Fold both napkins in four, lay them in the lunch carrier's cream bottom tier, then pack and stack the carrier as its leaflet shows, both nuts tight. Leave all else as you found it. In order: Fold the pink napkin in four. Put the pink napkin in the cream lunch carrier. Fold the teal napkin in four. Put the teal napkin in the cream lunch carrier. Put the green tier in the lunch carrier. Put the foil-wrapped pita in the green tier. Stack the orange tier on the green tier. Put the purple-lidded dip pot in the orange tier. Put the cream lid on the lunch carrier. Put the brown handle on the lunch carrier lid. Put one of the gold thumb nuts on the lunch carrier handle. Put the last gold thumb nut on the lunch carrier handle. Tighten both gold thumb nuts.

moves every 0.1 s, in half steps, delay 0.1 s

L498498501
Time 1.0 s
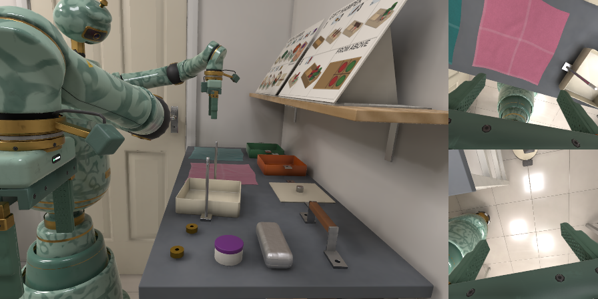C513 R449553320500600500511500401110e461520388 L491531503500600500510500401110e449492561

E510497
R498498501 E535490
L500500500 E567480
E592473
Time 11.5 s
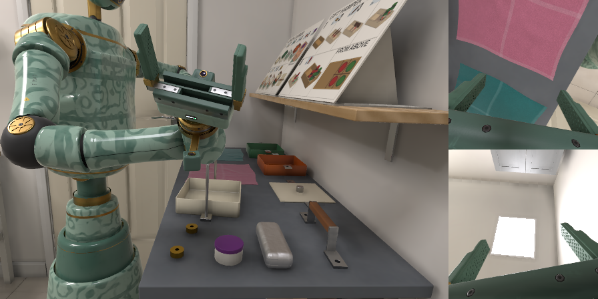C513 R488490333502428431594524478110e415529366 L481564545524597501404524488110e445491611

R555486607386522598500e435394434
R563522632378522594500e451396449
R565560636387516584500e466416466
R564580622410508568500e489446483
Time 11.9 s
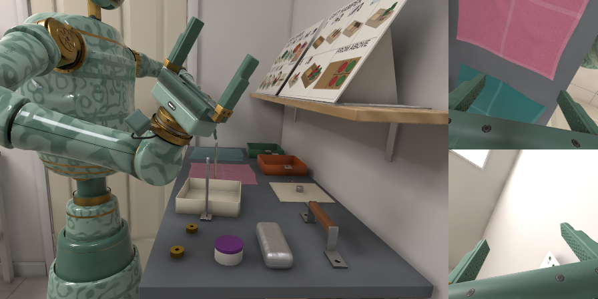C513 R500488354555417491559546433110e401509353 L481564545524597501404524488110e445491611

R564582612434500557500e506474494
R561574608451492549500e516490499
R558568614461488545500e524504504
R552560619465484542500e533512508
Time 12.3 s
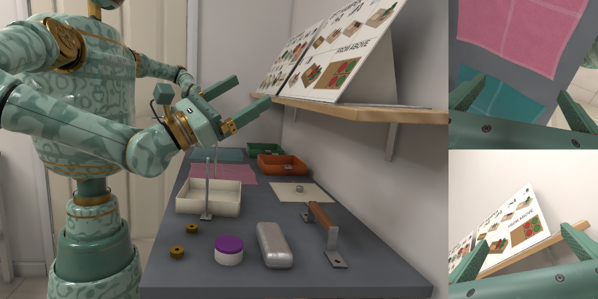C513 R513506378584453525541527413110e401502351 L481564545524597501404524488110e445491611

R542552625467480540500e537512510
R530546626468476538500e543508511
R519542627466474534500e545502511
R504540626462472533500
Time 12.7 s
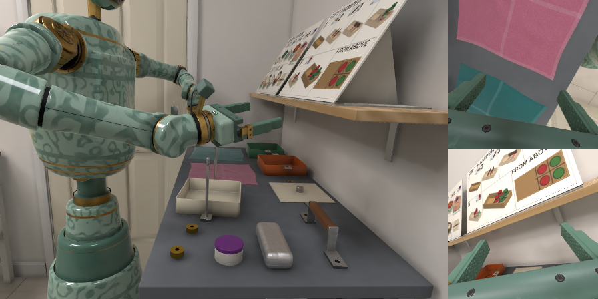C513 R522518403589486544546519413110e409506353 L481564545524597501404524488110e445491611

R492538621460470531500
R479534610458470527500
R468530598457468523500
R460530589455468521500
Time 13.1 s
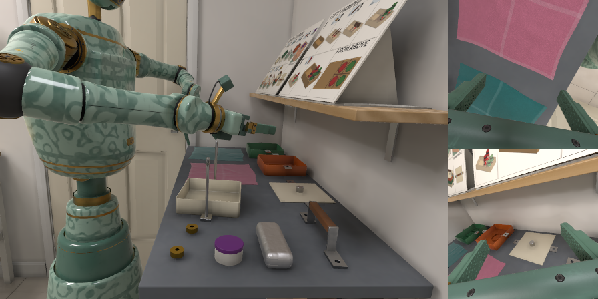C513 R522527428577520561561507421110e419507356 L481564545524597501404524488110e445491611

R455528575453466517500
R452526561451468515500
R451522547451468513500
R452520535453470509500
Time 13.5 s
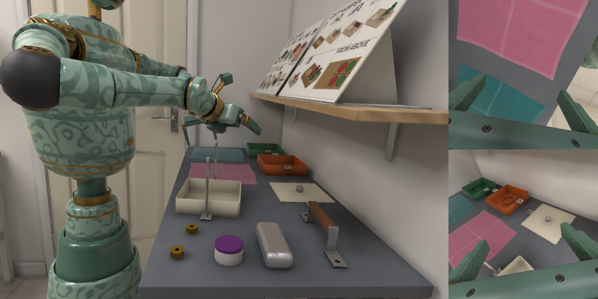C513 R513534444558550565577492437110e428503359 L481564545524597501404524488110e445491611

R455518521452470507500
R457516511452472505500
R460510503454474503500
R466506494456476501500
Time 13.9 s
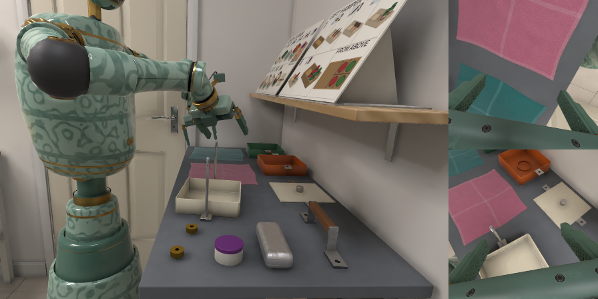C513 R503538450542573554589478460110e436498363 L481564545524597501404524488110e445491611

R471502488456476499500
R475500484458478499500
R481496481462480499500
R483492481464482498500
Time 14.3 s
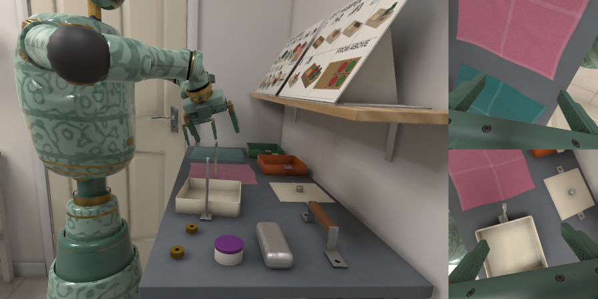C513 R497539448534587535594469485110e441493366 L481564545524597501404524488110e445491611

R487490479466484496500
R491490481470486496500
R493490480474486496500
R495490482476488496500
